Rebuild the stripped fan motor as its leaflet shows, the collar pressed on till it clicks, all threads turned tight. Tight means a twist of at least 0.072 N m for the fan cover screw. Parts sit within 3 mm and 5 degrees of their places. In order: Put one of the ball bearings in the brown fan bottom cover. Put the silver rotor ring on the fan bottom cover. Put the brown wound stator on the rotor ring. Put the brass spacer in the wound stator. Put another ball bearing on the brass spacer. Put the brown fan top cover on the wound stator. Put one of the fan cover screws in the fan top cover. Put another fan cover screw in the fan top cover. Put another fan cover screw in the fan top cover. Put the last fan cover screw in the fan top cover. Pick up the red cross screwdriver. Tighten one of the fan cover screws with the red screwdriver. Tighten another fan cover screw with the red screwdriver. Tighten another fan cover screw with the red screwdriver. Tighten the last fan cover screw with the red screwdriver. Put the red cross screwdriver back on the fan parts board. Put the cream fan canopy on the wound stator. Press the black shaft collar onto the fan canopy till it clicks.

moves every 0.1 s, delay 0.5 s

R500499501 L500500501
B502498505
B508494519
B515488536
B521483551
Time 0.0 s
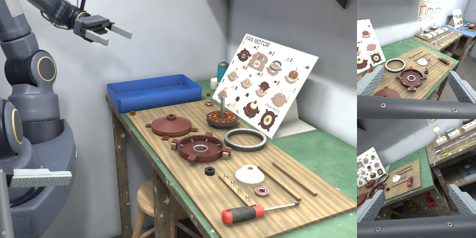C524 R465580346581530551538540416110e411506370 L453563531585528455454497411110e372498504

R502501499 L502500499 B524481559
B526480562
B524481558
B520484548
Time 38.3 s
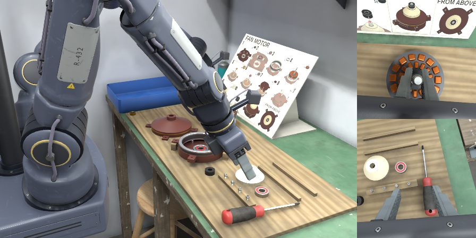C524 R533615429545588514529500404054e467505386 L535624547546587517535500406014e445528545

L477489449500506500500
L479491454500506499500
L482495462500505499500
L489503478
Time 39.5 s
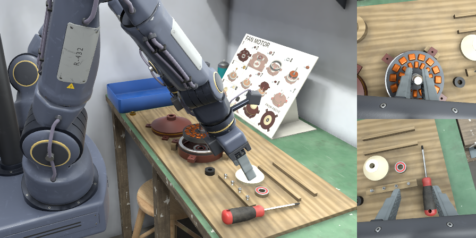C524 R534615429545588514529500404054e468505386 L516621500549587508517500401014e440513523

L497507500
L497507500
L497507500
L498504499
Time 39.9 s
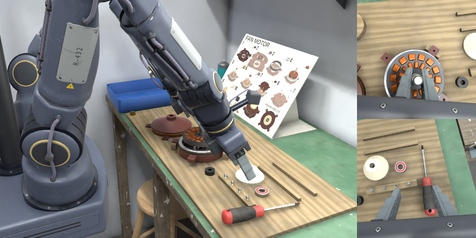C524 R533615429545588514529500404054e468505386 L516624501549587508517500401014e442513522

L498500500
hold
hold
L498496500
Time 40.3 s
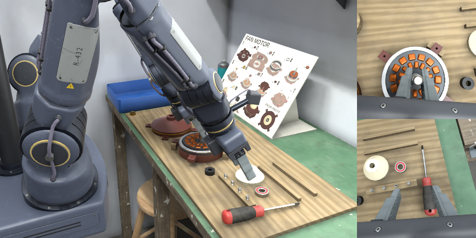C524 R533615429545588514529500404054e468505386 L516629501549587508517500401014e446516521

L499499500500500500516
hold
hold
hold
hold
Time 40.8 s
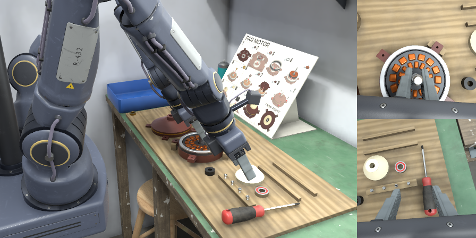C524 R533615429545588514529500404054e468505386 L516631501549587508517500401014e447516520

L498500501
hold
hold
hold
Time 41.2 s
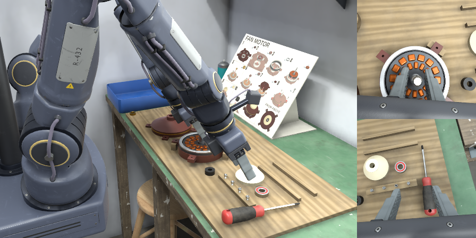C524 R533615429545588514529500404054e468505386 L516630500549587508517500401030e447516520

L498488500
L498474500
L499460500
L497452502
L488460511500497500500
L479475522500495500504
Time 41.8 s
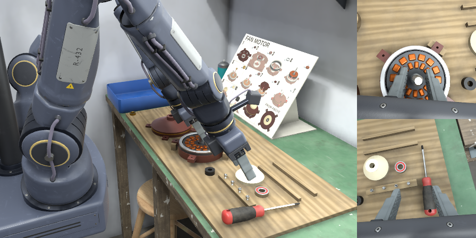C524 R533615429545588514529500404054e468505386 L516630501549587508517500401030e447516520

L471494531500493501500
L465508538500492501507
L461515541499491501500
L460515541499491501500
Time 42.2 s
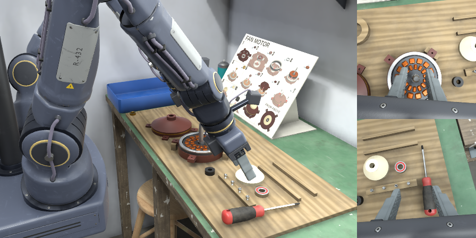C524 R533615429545588514529500404054e468505386 L515615501549587508517500401030e437511525

L461515541500490501500
L461515541500490501505
L461515540500491501500
L461515540500491501500
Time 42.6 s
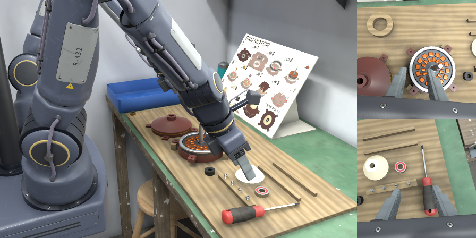C524 R533615429545588514529500404054e468505386 L504611513548587513526500403037e424506529

L461515540500491501500
L462515539500491501500
L461515540500491501500
L462514539500491501503
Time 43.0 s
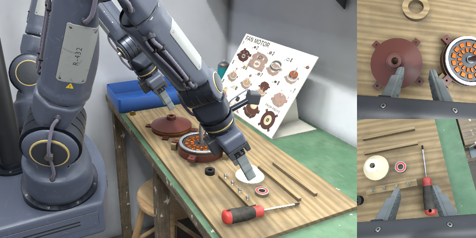C524 R533615429545588514529500404054e468505386 L487617530544588518539499408042e414504532

L465513537500491501500
L467512533500492500500
L475509525500495500500
L483506516500497501500
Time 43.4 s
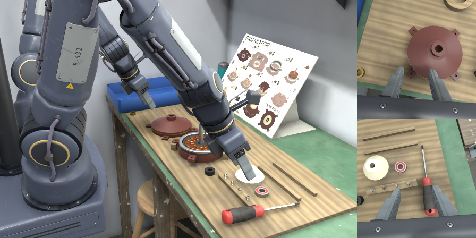C524 R533615429545588514529500404054e468505386 L470624548540588524551499414042e407504536

L492503508501498501500
hold
hold
hold
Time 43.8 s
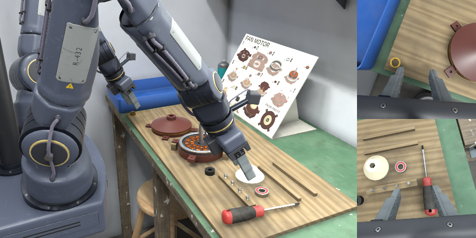C524 R533615429545588514529500404054e468505386 L455630564536589528562499422045e401507542

L500502504500491500500
L502505507500481499500
L503507509500476500500
L503508509500475500500
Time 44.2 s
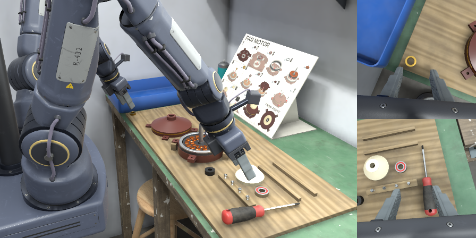C524 R533615429545588514529500404054e468505386 L451632568535589529565500424045e400508544

L503508509500474500500
L502508508500474500500
L501508508501476500500
L501510507501479500500
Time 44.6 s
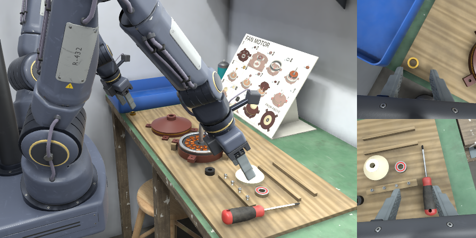C524 R533615429545588514529500404054e468505386 L451633570531589534574500433045e403509545

L501511504500487500500
L500511501500495500500
L500507500
hold
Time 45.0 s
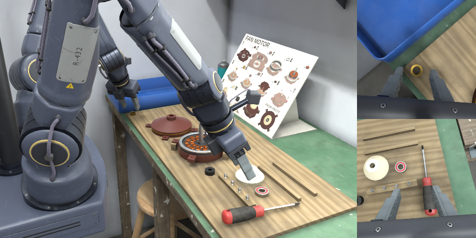C524 R533615429545588514529500404054e468505386 L453637574516589543594500466045e413512548

hold
hold
L499499499500500500460
L499500499500500500460
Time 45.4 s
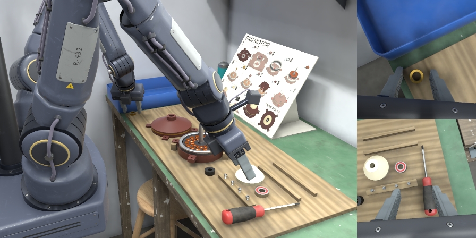C524 R533615429545588514529500404054e468505386 L453642576506589545599500486045e420517550

L499500500500500500460
hold
L499499500500500499462
hold
L499499499500500500500
hold
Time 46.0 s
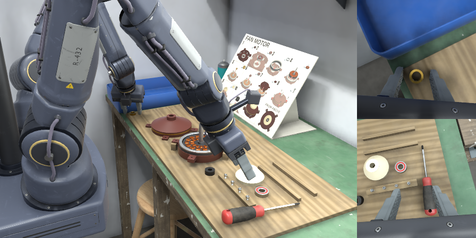C524 R533615429545588514529500404054e468505386 L453642576506589545599500486045e421517551

hold
hold
L500490499
L502480496500502500500
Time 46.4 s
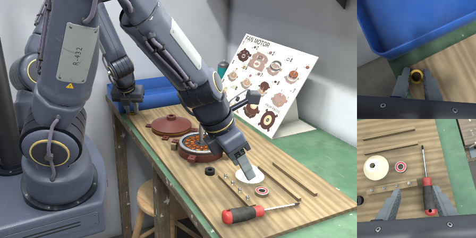C524 R533615429545588514529500404054e468505386 L453642576507589545599500487022e420517551

L512478484500508500500
L523480471500514500500
L529482464500517500500
L532483461500519500500
L532484460500519500500
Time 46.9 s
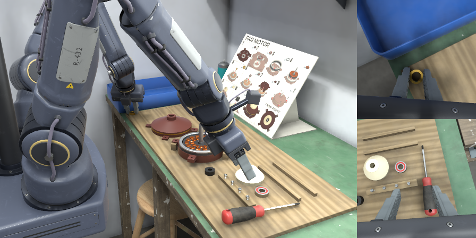C524 R533615429545588514529500404054e468505386 L453641576506589545599500486022e419516550

L532484459500519500500
L532484459500520500500
L531484460499520500500
L531484460499519499500
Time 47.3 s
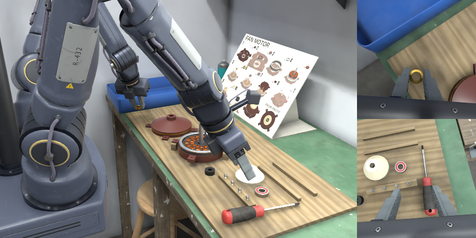C524 R533615429545588514529500404054e468505386 L462632565514589544595500469022e417511544

L532484459500519499500
L532484459500520500500
L531484460500520500500
L530484459500519499500
